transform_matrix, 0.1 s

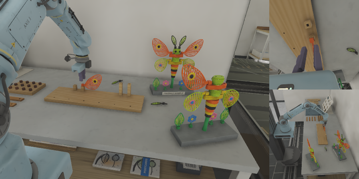R 676 76 97, 0 4 -100, 100 0 0, 20. Base. Camera -126 -317 464, 88 13 -45, 16 -99 4
matrix: 0.001 1.000 0.002 0.676 0.999 -0.001 0.041 0.076 0.041 0.002 -0.999 0.097; gripper: 0.020
base: 0.000 0.000 0.000

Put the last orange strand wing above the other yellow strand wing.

matrix: -0.005 1.000 0.002 0.677 0.999 0.004 0.041 0.076 0.041 0.002 -0.999 0.093
